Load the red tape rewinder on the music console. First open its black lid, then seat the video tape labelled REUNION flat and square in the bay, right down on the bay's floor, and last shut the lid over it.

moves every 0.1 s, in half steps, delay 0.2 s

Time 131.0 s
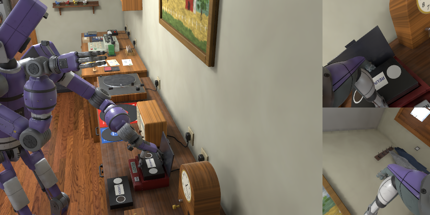C527 R442579515590501544543471414096t515488623i521606624m504606625r487607622e373660507 L484735561503600500403503477096t515511623i521396625m504397626r488397622e416670616

hold
hold
hold
hold
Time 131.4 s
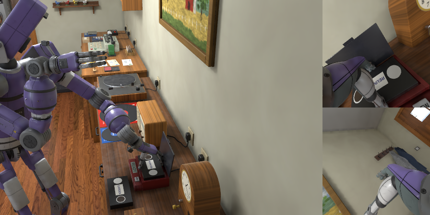C527 R442579515590501544543471414096t515488623i521606624m504606625r487607622e373660507 L484737561503600501403503477096t515511623i521396625m504397626r488397622e417670615

hold
L500500500t499472504i499514503m500509501r500505501
Lt500491502i500505501m500503500r500502500
Lt500501500i500499500m500499500r500499500
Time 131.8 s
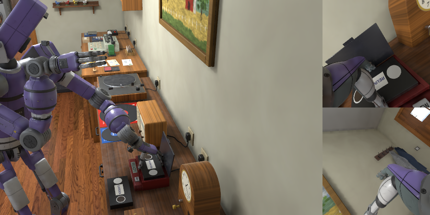C527 R442579515590501545543471414096t515488623i521606624m504606625r487607622e373660507 L484737561503600501403503477096t515511623i521396625m504397626r488397622e417670615

Lt500501500i500498500m500498500r500498500
Lt500501500i500498500m500497500r500498500
Lt500502499i500498499m500497499r500497500
Lt500505498i500495497m500493497r500495498
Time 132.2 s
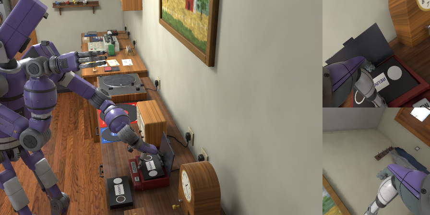C527 R442579515590501545543471414096t515488623i521606624m504606625r487607622e373660507 L484737561503600500403503477096t515513623i521394624m504396626r488395622e417670615

Lt500503498i500496498m500492496
Li500498499m500490496
Lm500491497
Lm500492497
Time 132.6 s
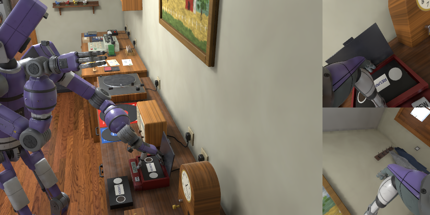C527 R442579515590501545543471414096t515488623i521606624m504606625r487607622e373660507 L484737561503600500403503477096t515517621i521390622m504393624r488391620e417670615

hold
Lm499493498
Lt501500500
hold
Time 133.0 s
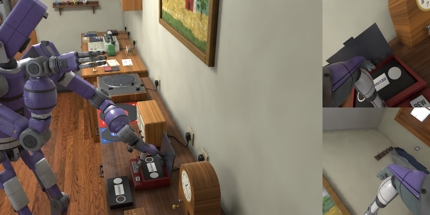C527 R442579515590501545543471414096t515488623i521606624m504606625r487607622e373660507 L484737561503600500403503477096t515516621i521390622m504389622r488390620e417670615

L502492501t500499500
L501484502m500496499
L499468502
L497454503m500498500
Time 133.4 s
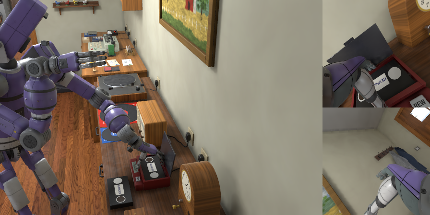C527 R442579515590501545543471414096t515488623i521606624m504606625r487607622e373660507 L484736561503600500403503477096t515515621i521390622m503387622r488390620e417670615

L495440513498504493500m500502501
L493432527496508484500m500505502
L491422543494512476500m500505502
L491416549493514471500m500504501
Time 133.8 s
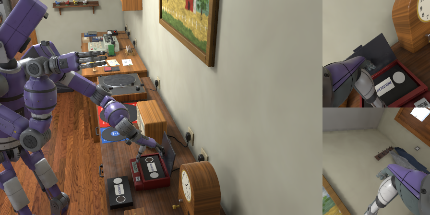C527 R442579514590501545543471414096t515488623i521606624m504606625r487607622e373660507 L483726563506600499402506479096t515515621i521390622m504385622r488390620e417667620

L499418553492516467500e484448595
L510434550493514469500
L533468540496508476500
L555502527498502483500
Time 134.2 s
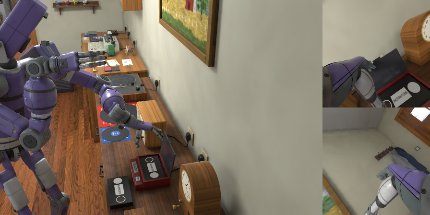C527 R442579515590501545543471414096t515488623i521606624m504606625r487607622e373660507 L483709572528596493404527488096t515515621i521390622m504390623r488390620e414660639

L560518516501500488500
L547516510500500492500
L523508506
L508502502501498498500
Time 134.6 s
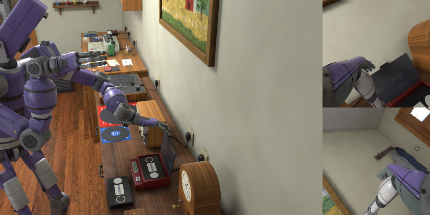C527 R442579515590501545543471414096t515488623i521606624m504606625r487607622e373660507 L494708578538592491408537490096t515515621i521390622m504390623r488390620e413657643

hold
hold
L504516501501500498500t500499501i500503502m500503502r500501501
L504532501t500494503i500509503m500508502r500507502
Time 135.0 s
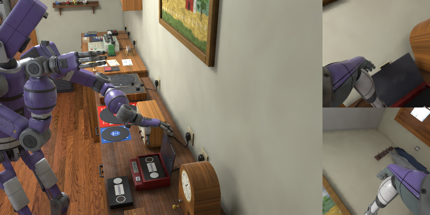C527 R442579515590501544543471414096t515488623i521606624m504606625r487607622e373660507 L496709578539592492408538489096t515515621i521390622m504390623r488390620e414658642

L500538500501500498500t500490504i500513503m500512502r500511502
L490530497t500490503m500512501r500510501
L471516492499500498500t500492501i500502500m500505500
L454502488t500495500i500499500m500504500r500505500e493502513
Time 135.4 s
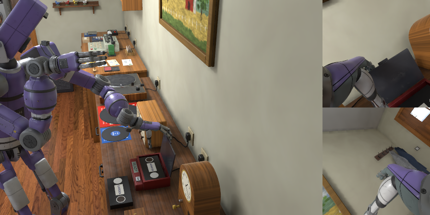C527 R442579515590501544543471414096t515488623i521606624m504606625r487607622e373660507 L496715578541591492409540489094t515509624i521400625m504400626r488398621e413661640

L439498486t500496499i500498500e492498514
L434502485t500498501i500504501m500501500r500506500
L426508481501500504500t500492502i500509502m500502500
L422522482500500508500t500485502i500513502m500503500
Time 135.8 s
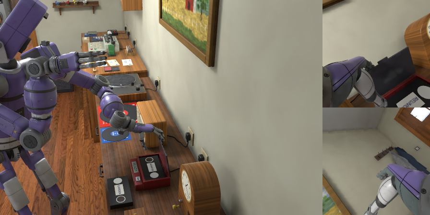C527 R442579515590501545543471414096t515488623i521606624m504606625r487607622e373660507 L486716576542591491409541489084t515501624i521400625m504405626r488405622e411662642

L430532484500500508500t500483501i500511501m500504500
L436544485499502510500t501483500i500511500m500505500r500501500
L448548486499502510500t501489499m500505500r500497500
L457548489500502508500t500516498i500491499m500497500
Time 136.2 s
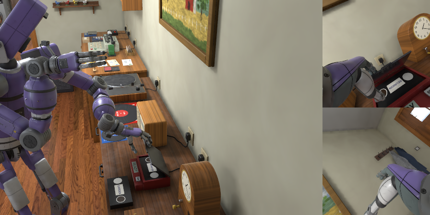C527 R442579515590501545543471414096t515488623i521606624m504606625r487607622e373660507 L471721572537592491407536489061t515486626i521413627m504408626r488408621e407665643

L471544492500500506500i500489499
L477542494500500506500
L484534498499500504500i500497499e498508493
L490528499499500504500
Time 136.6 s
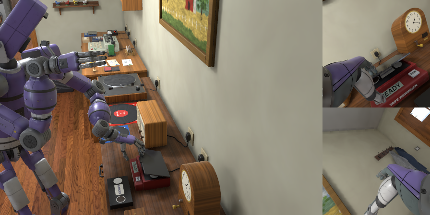C527 R442579515590501544543471414096t515488623i521606624m504606625r487607622e373660507 L463730570532594491405531489074t515496625i521407626m504407626r488405621e404669642

L496520501t500501500
L497514497
L498508499499502502500
L500506500
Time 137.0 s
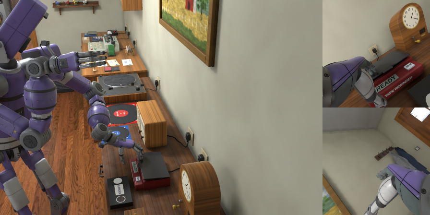C527 R442579515590501544543471414096t515488623i521606624m504606625r487607622e373660507 L460736570530595490405529489079t515500624i521406625m504406626r488405621e403671641

hold
L500504500
hold
L500504500
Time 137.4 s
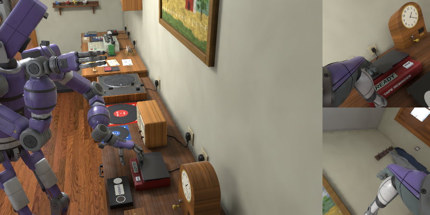C527 R442579515590501545543471414096t515488623i521606624m504606625r487607622e373660507 L460737570529595490404528490079t515500624i521406625m504406626r488405621e403672640

hold
L498502499
L498502499
hold
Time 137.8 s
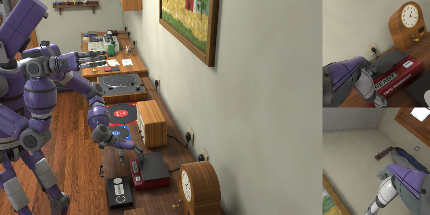C527 R442579515590501545543471414096t515488623i521606624m504606625r487607622e373660507 L460738570529595490404528490079t515500624i521406625m504406626r488405621e402672640

L500504500
hold
hold
hold
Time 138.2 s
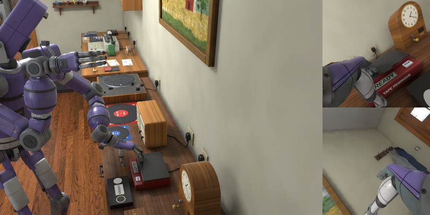C527 R442579515590501545543471414096t515488623i521606624m504606625r487607622e373660507 L460738570529595490404528490079t515500624i521406625m504406625r488405621e402672640

L498484499t500506500i500494500m500493500r500494500
L494466498t500511499i500492500m500486499r500492500
L488448499t500510499i500493500r500489500
L481440501t500506499i500494499m500494500r500494500
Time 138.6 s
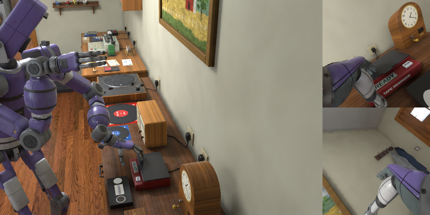C527 R442579515590501545543471414096t515488623i521606624m504606625r487607622e373660507 L460736569529595490404528490086t515504625i521402625m504402626r488402622e402672640

L467432506500508494500r500496500
L456430509499514487500e499462543
L450436510498516483500m500501500e497460543
L452444510498514485500
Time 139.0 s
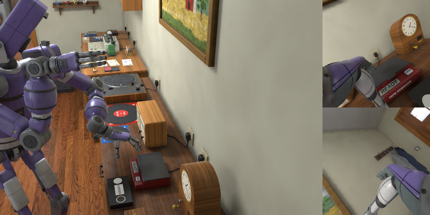C527 R442579514590501545543471414096t515488623i521606624m504606625r487607622e373660507 L454723570531594489405531493096t515512623i521395625m504393625r487393622e403667645

L458452510499512487500
L467464508498510491500
L483480504
hold
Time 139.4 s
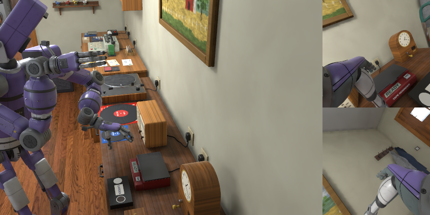C527 R442579515590501545543471414096t515488623i521606624m504606625r487607622e373660507 L445711572540590484409541502096t515512623i521395625m504394625r487393622e402660653

L500500500501500498500
hold
L500500500
hold
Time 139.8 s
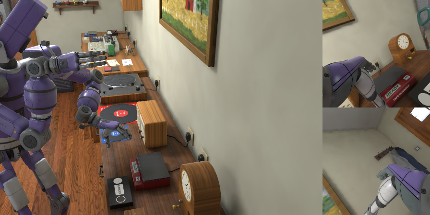C527 R442579515590501545543471414096t515488623i521606624m504606625r487607622e373660507 L444710572541590483409542503096t515512623i521395625m504394625r487393622e401658655

hold
hold
hold
hold
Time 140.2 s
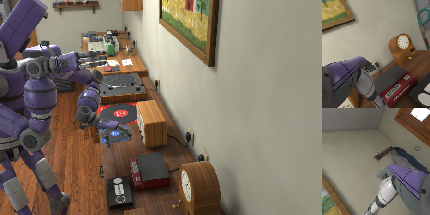C527 R442579515590501544543471414096t515488623i521606624m504606625r487607622e373660507 L444709572541590483409542503096t515512623i521395625m504394625r487393622e401658655

hold
hold
hold
hold
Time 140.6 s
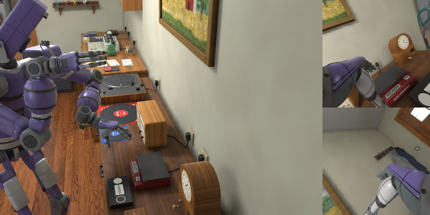C527 R442579515590501545543471414096t515488623i521606624m504606625r487607622e373660507 L444709572541590483409542503096t515512623i521395625m504394625r487393622e401658655

hold
hold
hold
hold
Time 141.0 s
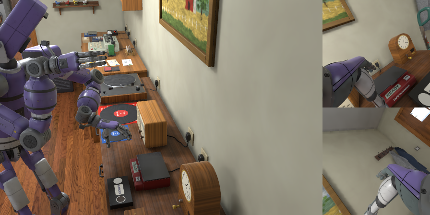C527 R442579515590501545543471414096t515488623i521606624m504606625r487607622e373660507 L444709572541590483409542503096t515512623i521395625m504394625r487393622e401658655

done
